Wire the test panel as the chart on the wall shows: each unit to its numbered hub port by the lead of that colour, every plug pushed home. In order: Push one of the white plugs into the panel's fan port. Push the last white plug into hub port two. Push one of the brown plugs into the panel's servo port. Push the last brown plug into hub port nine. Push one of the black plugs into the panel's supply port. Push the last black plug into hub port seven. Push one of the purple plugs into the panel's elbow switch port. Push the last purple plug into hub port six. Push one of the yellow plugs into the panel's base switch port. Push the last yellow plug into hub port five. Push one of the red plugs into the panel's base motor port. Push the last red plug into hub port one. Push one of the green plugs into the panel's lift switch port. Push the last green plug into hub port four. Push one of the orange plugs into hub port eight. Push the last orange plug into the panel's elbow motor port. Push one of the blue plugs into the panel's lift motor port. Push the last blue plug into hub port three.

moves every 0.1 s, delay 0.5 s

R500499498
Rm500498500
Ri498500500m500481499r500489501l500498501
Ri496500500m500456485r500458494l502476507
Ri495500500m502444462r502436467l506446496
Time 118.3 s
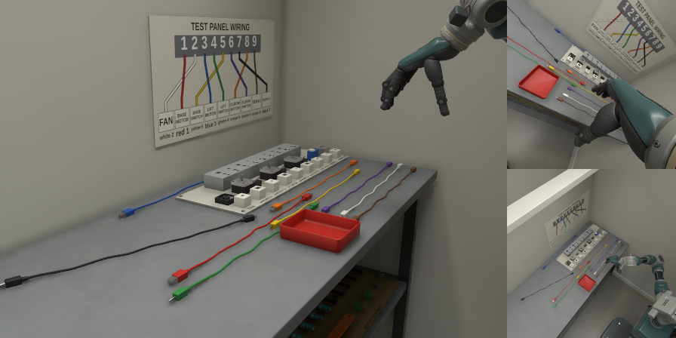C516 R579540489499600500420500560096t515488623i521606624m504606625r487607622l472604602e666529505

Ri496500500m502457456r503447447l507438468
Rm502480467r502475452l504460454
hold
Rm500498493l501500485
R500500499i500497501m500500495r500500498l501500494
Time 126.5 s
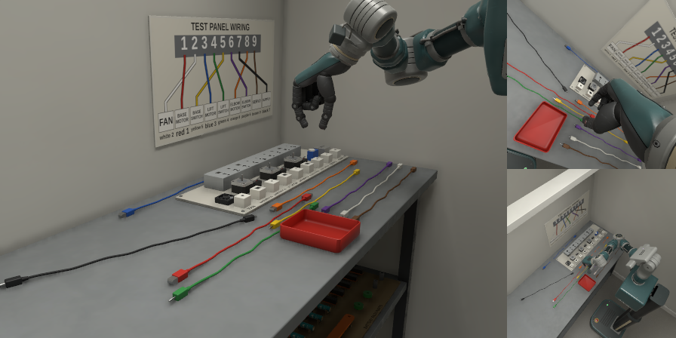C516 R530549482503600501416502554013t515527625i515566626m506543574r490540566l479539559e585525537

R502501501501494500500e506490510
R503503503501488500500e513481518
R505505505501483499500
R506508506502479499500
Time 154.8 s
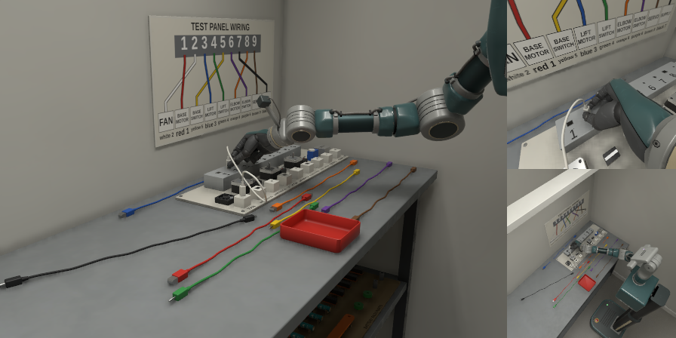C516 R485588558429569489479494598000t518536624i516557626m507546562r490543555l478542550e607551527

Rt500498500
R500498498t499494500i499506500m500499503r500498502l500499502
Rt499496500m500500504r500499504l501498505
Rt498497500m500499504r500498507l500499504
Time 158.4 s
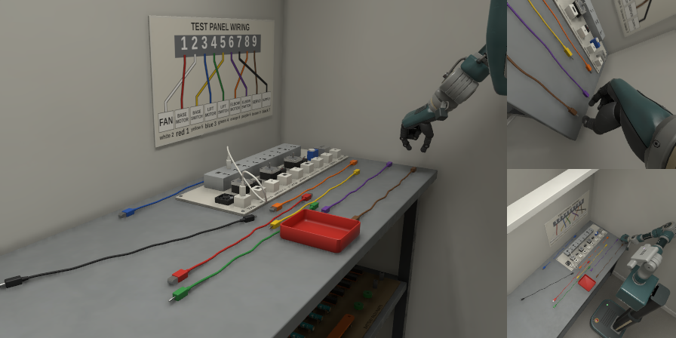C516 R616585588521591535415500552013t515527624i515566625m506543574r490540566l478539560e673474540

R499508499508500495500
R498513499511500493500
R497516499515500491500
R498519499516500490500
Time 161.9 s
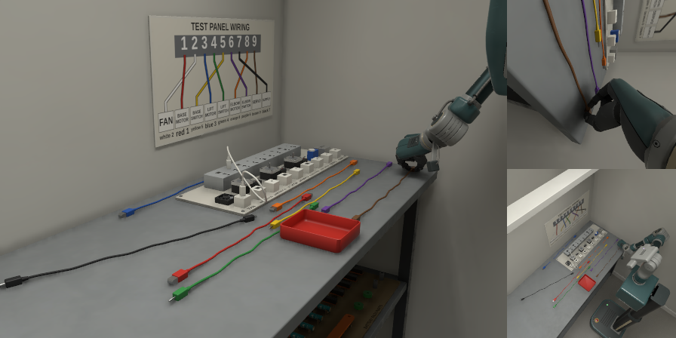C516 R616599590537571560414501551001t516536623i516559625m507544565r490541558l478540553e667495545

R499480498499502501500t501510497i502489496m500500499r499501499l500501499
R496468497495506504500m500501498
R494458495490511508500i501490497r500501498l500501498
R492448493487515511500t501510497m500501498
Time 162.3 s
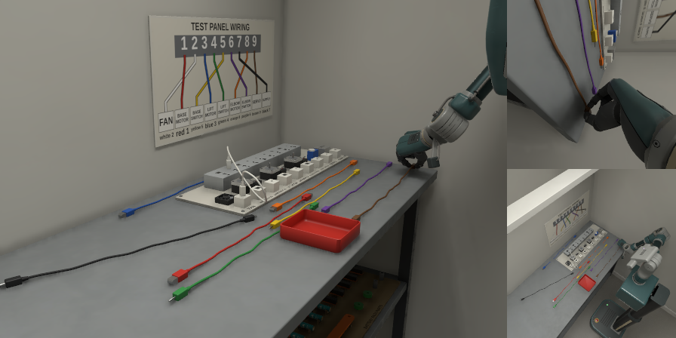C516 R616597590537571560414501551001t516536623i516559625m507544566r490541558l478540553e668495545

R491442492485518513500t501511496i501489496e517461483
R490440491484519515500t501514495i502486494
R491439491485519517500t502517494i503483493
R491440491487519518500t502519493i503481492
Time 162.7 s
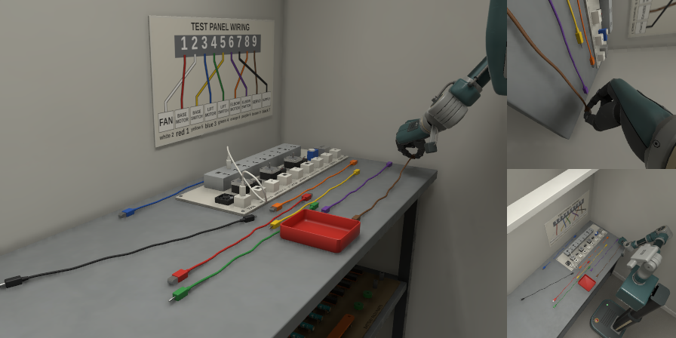C516 R614585589537577551419500559001t516536623i517558625m507545564r490542557l478541552e671484543

R490443493488520519500t503522491i504479491
R488453496489520520500t503525489i504477489
R485467500491519520500
R481485506492519521500t503521491i504479491m500500499r499501499
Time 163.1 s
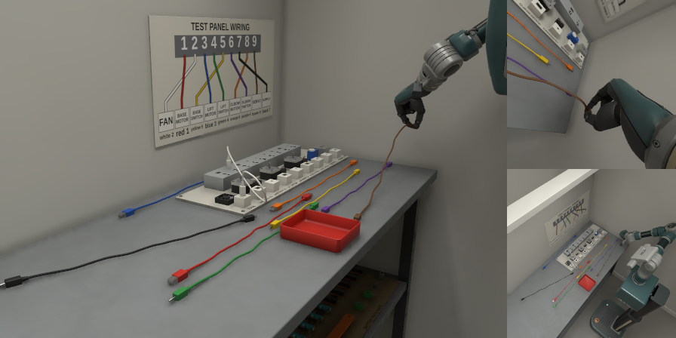C516 R610560584528593522438500579000t515536623i516558624m507545563r490543556l478542551e678467535

R477501512493519521500t502513496i500486495
R472519518495519521500t504509497i500490496
R468532522498519522500t504511497i502488496
R467539523500519522500
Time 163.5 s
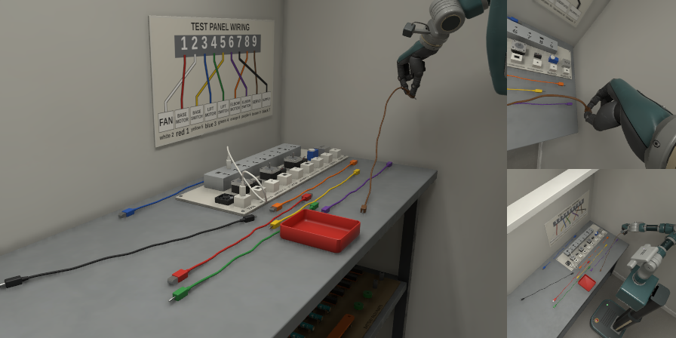C516 R604540582502600502464499593000t515537623i518558625m507545563r490543556l478542551e683460527

R466541523501519522500t502515495i502486495
R465542523502519522500t502518493i503483493
R464544522504518521500t503520492i504481492
R463544521505516518500t503523490i504478490
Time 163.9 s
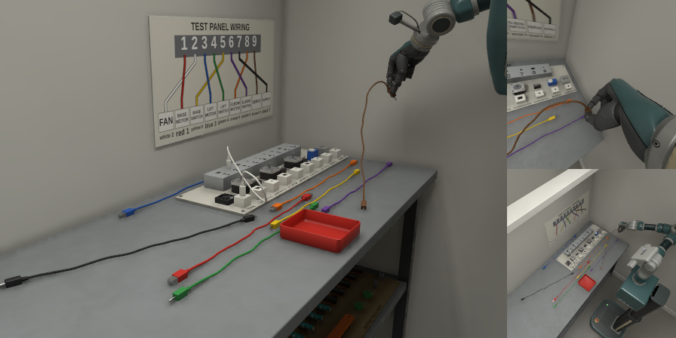C516 R591546590469595498492500600001t515536624i516558625m507545562r490543556l478542551e680471535

R464543518505513514500t504525489i504476488
R469539513504508508500i501475488
R475533508
R485524504t506524489
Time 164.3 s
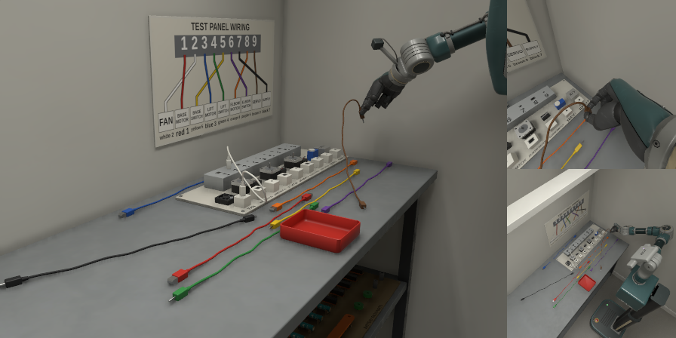C516 R574564601441580512521500598000t515537624i517558625m507545562r490543556l478542551e668490545

R493516501501500500500
R498508500t506521491i504479490
Rt505513496i502486495
Rt504509497i502490497
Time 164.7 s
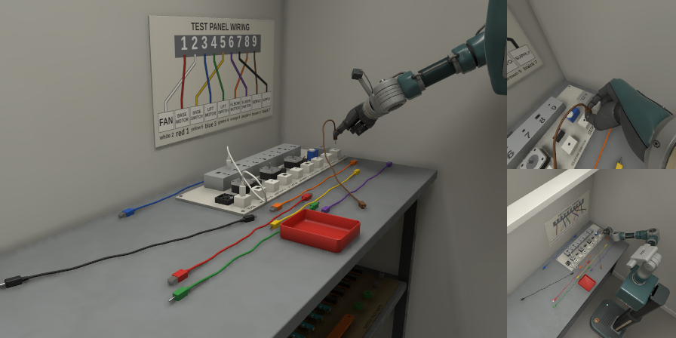C516 R560581608433571523533500595000t514537623i516558625m507545562r490543556l478542551e653508550

hold
hold
Rt501510497
hold
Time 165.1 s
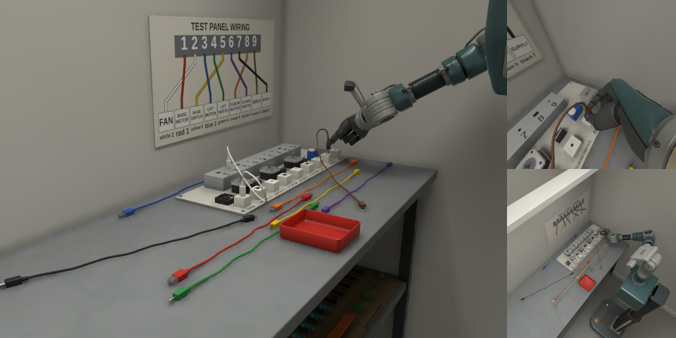C516 R558585609433571524533500594000t516537623i516558625m507545562r490543556l478542551e650511550

R499499498501500500500
R497499497502500500500
hold
hold
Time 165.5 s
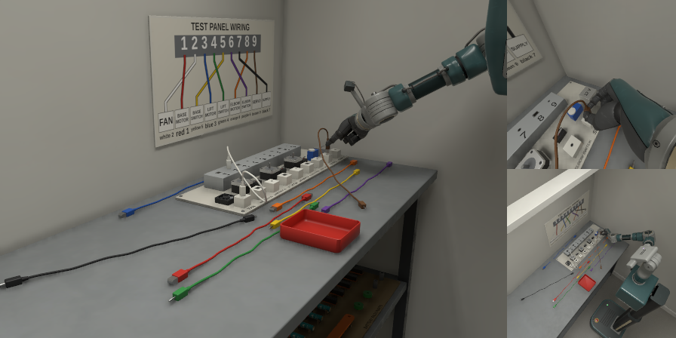C516 R558585609433571523533499594000t517536624i516559625m507545562r490543556l478542551e650512550

R501498499
hold
hold
hold
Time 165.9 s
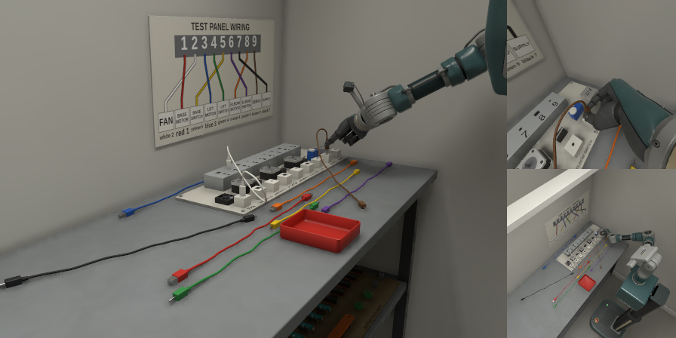C516 R557585609433570525533498595001t517536624i516558625m507545562r490543556l478542551e649512550

R500501499
R501503499501500500500
R501505498
R500505498
R500503498
Rt500513495i502486494
Rt500516494i502484493
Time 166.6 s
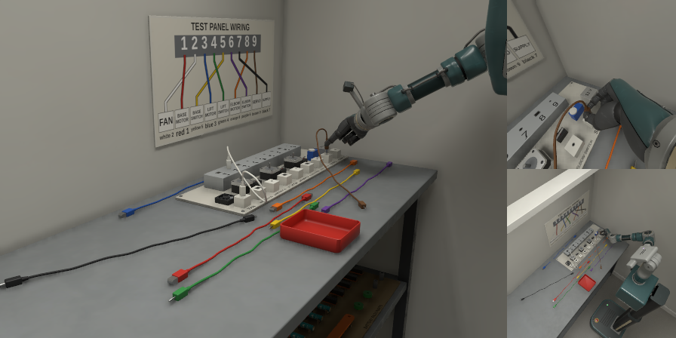C516 R557586609433570525533498594001t517536624i516558625m507545562r490543556l478542551e649513550

Rt501518493i503481492
Rt502521491i504480491
Rt502523490i504477490
R500502499t501520492i501479491
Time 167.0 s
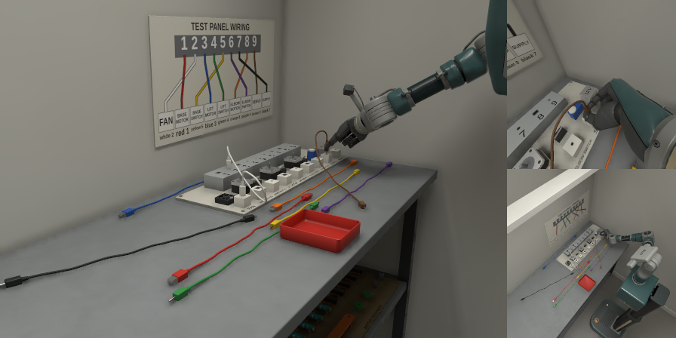C516 R557587609433570525533497594001t517536624i516558625m507545562r490543556l478542551e649513550

R501502500t501518493i496480491
R501504500t502516494i500481492
R500504499t503515494i503482493
Ri502483493
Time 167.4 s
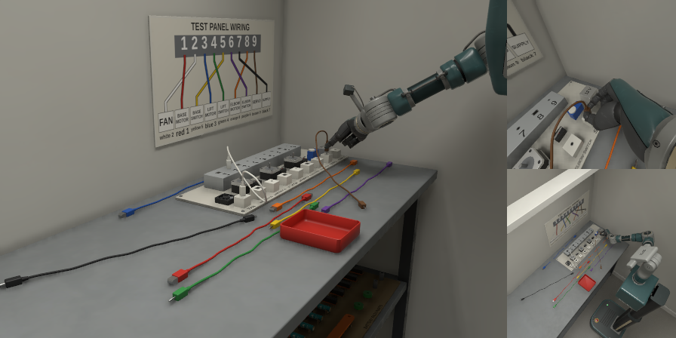C516 R557587609433570525533497595000t517537623i523557625m507545562r490543556l478542551e648514550

Rt501514495
Rt500514495
Ri502485494
hold
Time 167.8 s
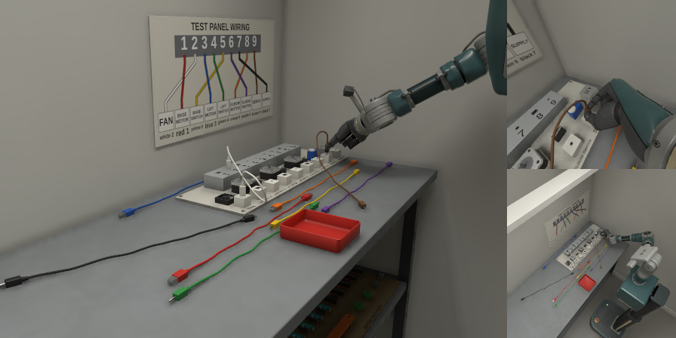C516 R557588609433570525533497594000t517537623i518558625m507545562r490543556l478542551e648514550

R500503497t501516494i503484494
R500506497500499499500t501517493i503483493
R500508497501499499500t500518493
R500509497502500499500
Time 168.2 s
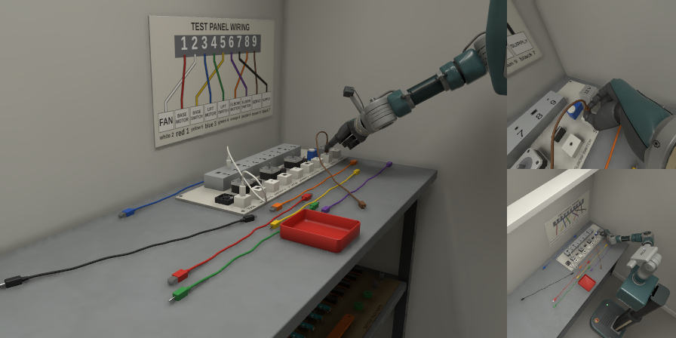C516 R557588609433570525533497594000t517536624i516558625m507545562r490543556l478542551e648514550

R500509497
R500509497
R499507498
R500508497
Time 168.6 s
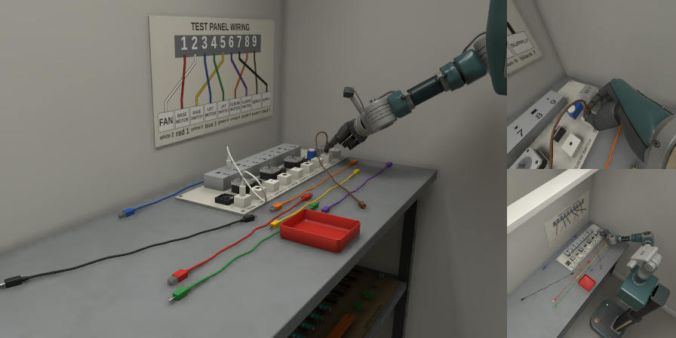C516 R557589609433570526532496595000t518537623i516558625m507545562r490543556l478542551e648515549

R500509497
hold
Rt498517494i503482493
hold
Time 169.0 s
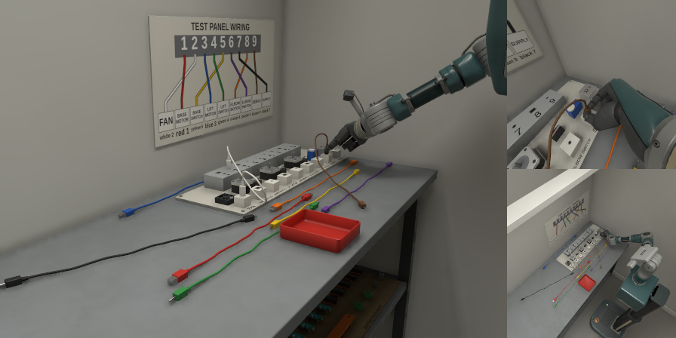C516 R557590609433569527533494594000t518537623i516558625m507545562r490543556l478542551e647516549

hold
R499504498t499509497i502491497
R499500498t500500499i500499500
R499498498t500499500i500501500
R499497498t500498500i499501500
R499496498t500498500i500502499
Rt500498500i500502500
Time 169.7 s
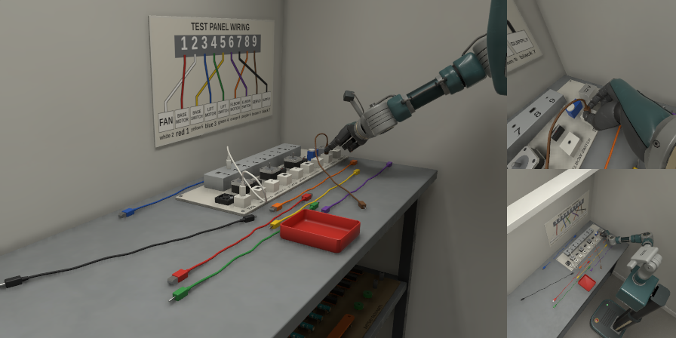C516 R557590609433569527533494594000t518537623i516558625m507545562r490543556l478542551e647516549

Rt500498500i500502500
hold
R502498498t499497500i499502500m500500502r500499502l500499501
R508491496t498496501i499503500m500497504r501496503l501497503
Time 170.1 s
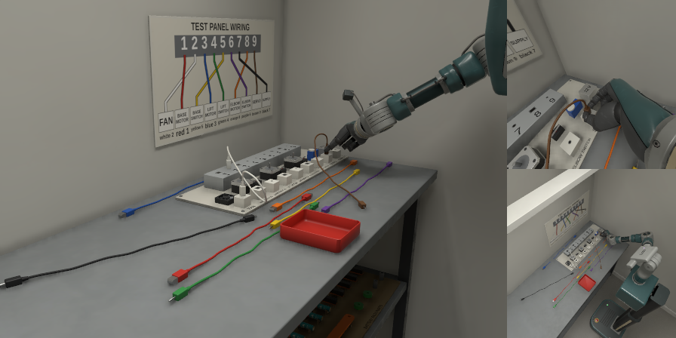C516 R557590609434570527532495594003t518535623i516560625m507545562r490543556l478542551e648515549

R515483493499499500500t498496501m500499505r500499505l500499504
R521476485498495499500t498497501i500502501m500499508r500499504l501499503
R522474476498489498500r500500507l500501504
R516478467498481496500t499499500i500501500r500499505l501499504
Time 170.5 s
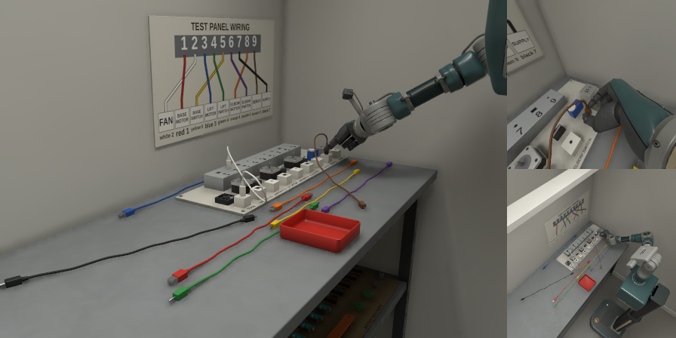C516 R557589609434570527532495594007t518532623i516562625m507545562r490543556l478542551e648515549

R507484461498475495500m500500502r500500504l501499504
R500489459498472494500m499500502r500500502
R497492459498471493500m499500502
R497493459499471493500
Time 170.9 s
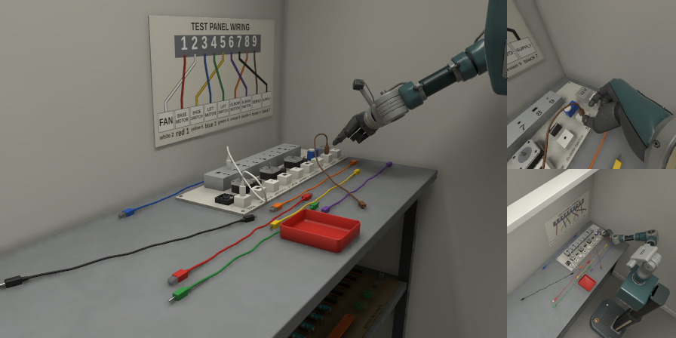C516 R565580602433572520525496597012t516528624i515566626m507543570r490541562l478540555e658504549

R497494459500472494500m500500501
R497496462501474495500
R497498465502476495500
R497500469502478496500
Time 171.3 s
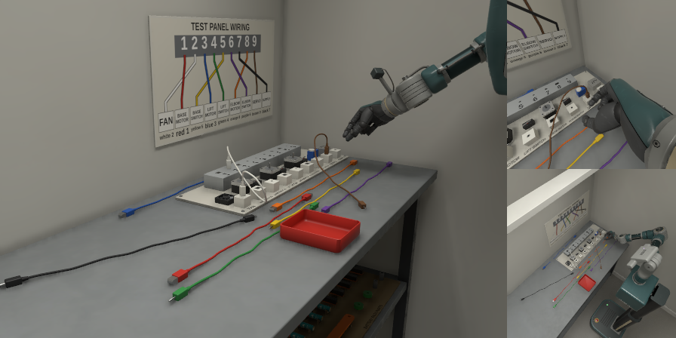C516 R567575584438578492485498599012t515528624i515566625m506543573r490540566l479539559e666493546

R497502472502481497500
R498503474502483497500
R498504473503483497500
R498506471503481498500
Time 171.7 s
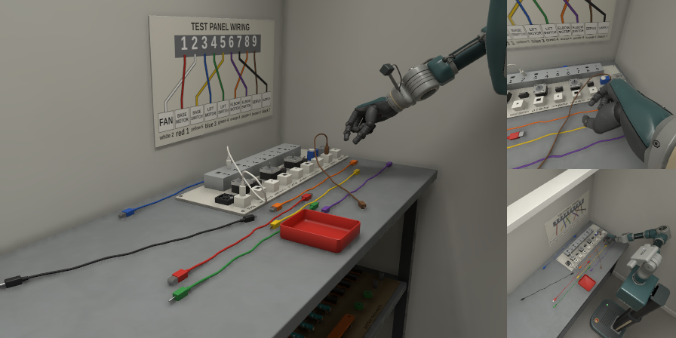C516 R566573567452583472448500586012t515528624i515567625m506543574r490540566l479539559e669489545

R498508469503480497500
R497509466504478497500
R495510460505475498500
R495510457506473498500e495524500
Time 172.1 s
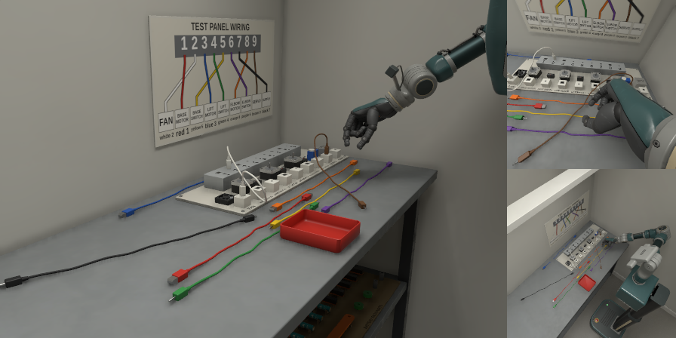C516 R565575556465586463427500569012t515528624i515567625m506543574r490540566l479539559e668489545

R495511459506472498500
R498514464505474498500
R496513474505478500500
R498514483504483500500
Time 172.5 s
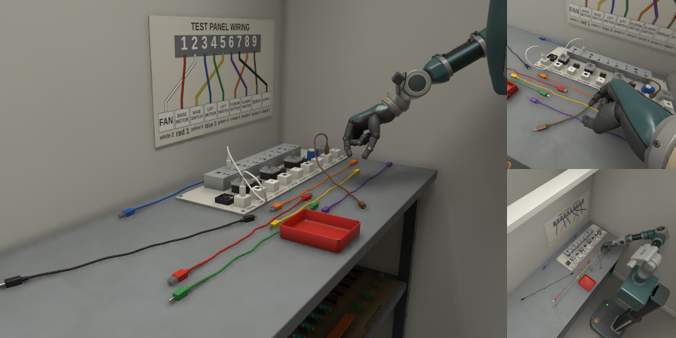C516 R564579542482590460409500541012t515528624i515567625m506543574r490540566l479539559e666494546

R499512492502488500500
R500509496501493500500
R500504498501497500500
hold
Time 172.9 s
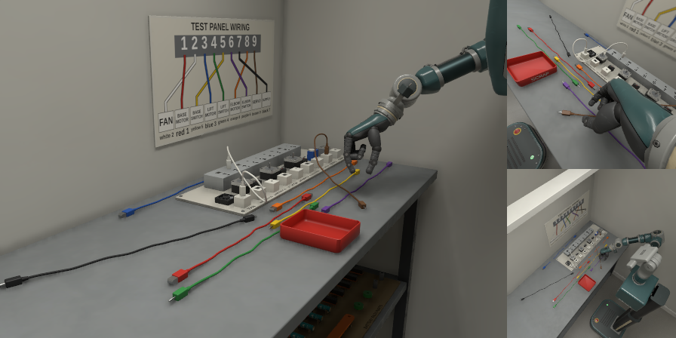C516 R564585528498593464400500504012t515528624i515567625m506543574r490540566l479539559e663507546

hold
R500503496496500500500
R499506493492500499500
R499509490487501499500
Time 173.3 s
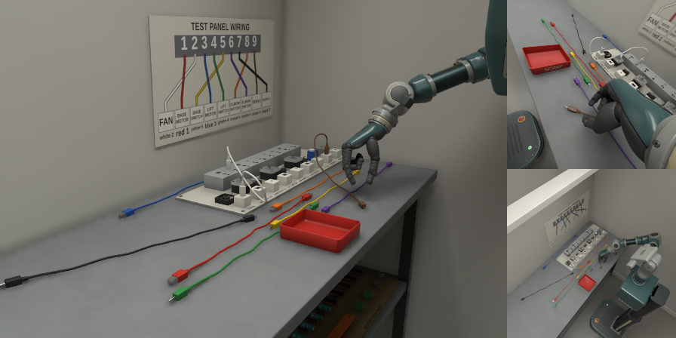C516 R563589526503594466400500492012t515528624i515567625m506543574r490540566l479539559e661512545

R499512488483501499500
R498515487483501499500
R498516488485501499500
R500515492490500499500
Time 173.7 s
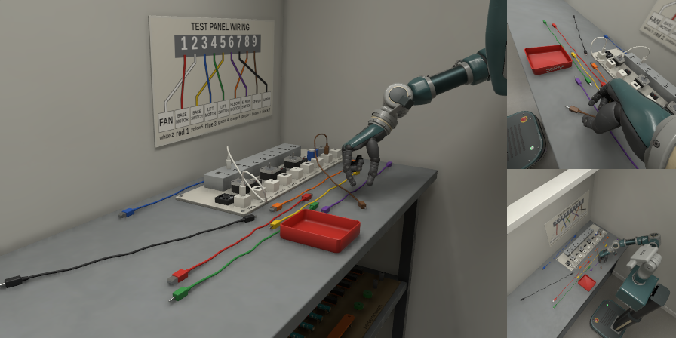C516 R563590525503592460400500492012t515528624i515567625m506543574r490540566l479539559e660514545

R500513496
R500508498499500500500
hold
hold
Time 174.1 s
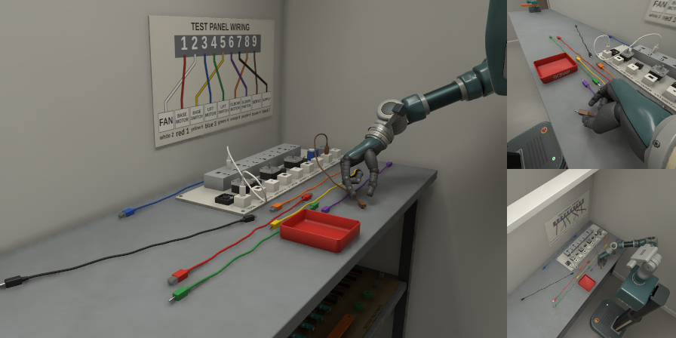C516 R563596519504579439400500493012t515528624i515567625m506543574r490540566l479539559e658524542

Rt499502500i500498500
R501499499t499505500i500496500
hold
Rt499505500i500495500
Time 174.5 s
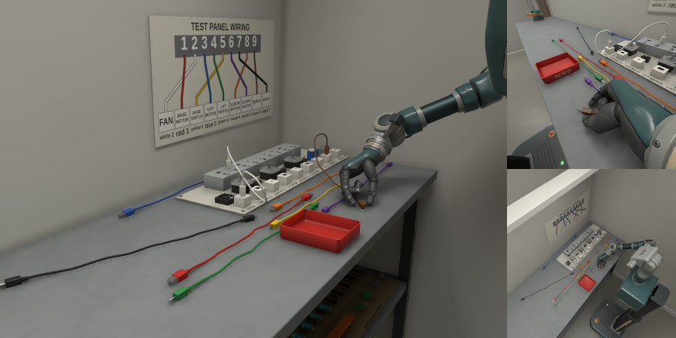C516 R562599518504576436400500493012t516528624i515567625m506543574r490540566l479539559e656528540

Rt499504500i500495500
Rt499504500i500495500
Rt500504500i501495500
Ri500498500
Rt500505498i501495498r500500499
R500499498t500509497i501491497m500500497r500500497l500501498
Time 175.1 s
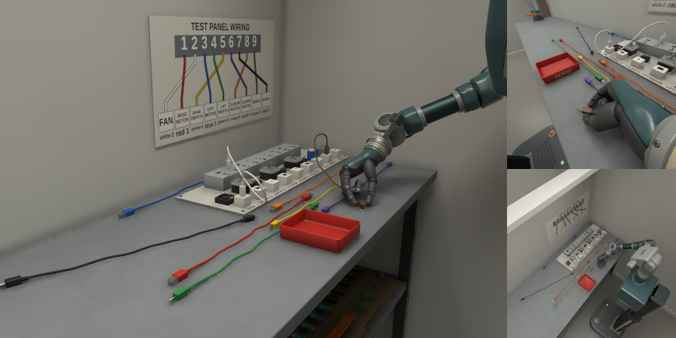C516 R563599518504577436400500493005t515533624i515562625m506543574r490540566l479539559e656528541

R500495498t500507497i501493497l501500497
R500491498t501505498i501495498m500500497r500500497
R500493499m500500497r500500497l501500498
Rm500500497r500500497l500500498
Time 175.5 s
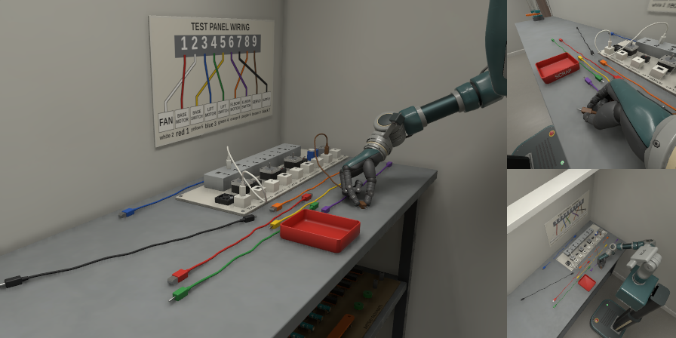C516 R563599518505577436400500493001t515535625i516559626m506543574r490540566l479539559e656528541

Rm500500497
hold
R500498499t500507498i500494498m500500498r500501498l500501499
R499491500501500500500t501512497i502490497m500500497
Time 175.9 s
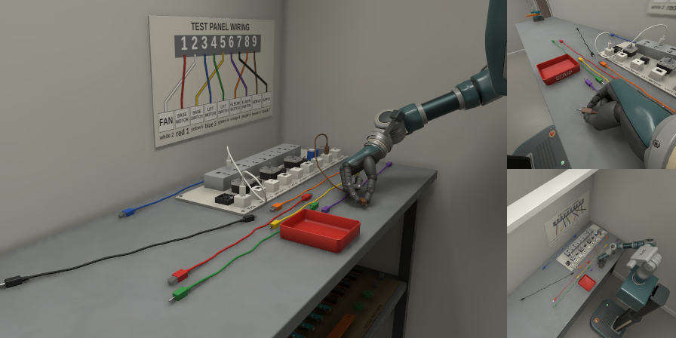C516 R563597518504577436400500493001t515535624i516558625m506544571r490540563l479539556e657526541

R497484503503500500500t501512496i502489496r500501498l500501498
R492480514509501500500t501512496m500500497r500501498
R486479525516502501500i501488496m500501498r500501498l500501498
R481477534522503501500m500501498
R478476540526504501500r499501498
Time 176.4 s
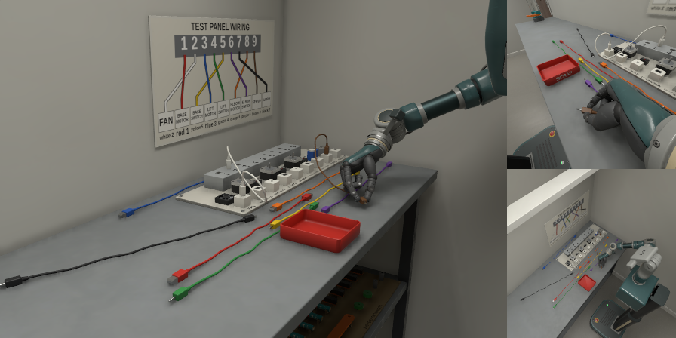C516 R563596518505577436400500493001t515535624i516558625m506544567r490540560l479540554e657525542

R476476543528504501500t501513496i502487495l500501499
R475477543528504500500m500500499
R475477544529504500500t502515495i503484494r500501499
R475477543529504500500t502519493i503482493
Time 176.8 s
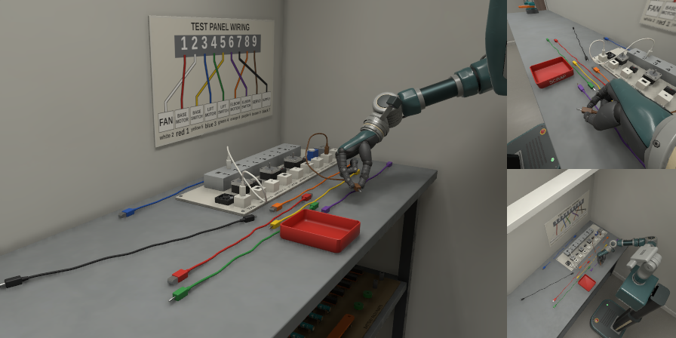C516 R558588527503587450400500495000t515536624i516558625m506544564r490542558l478541552e656518545

R475478543529504499500t503521491i504480491
R474479544529504498500t503524490i504478490
R474480544529503498500t503526489i504475488
R474481544529503497500t504525489i501474487
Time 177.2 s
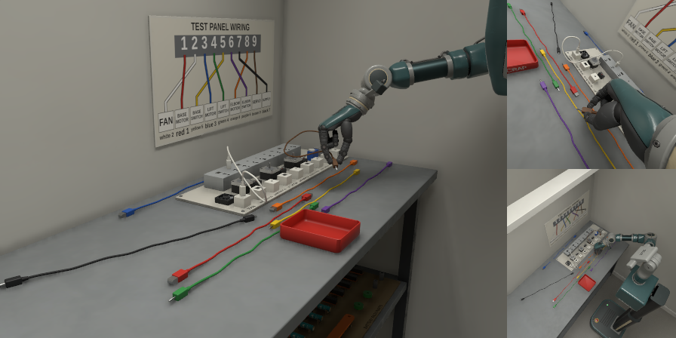C516 R547579548500599489400501502000t515536624i516558625m506545563r490542556l478542551e651516548

R476483546529504497500t506525489
R477487548528504497500
R482499551524503496500
R488512553519502497500e476507497
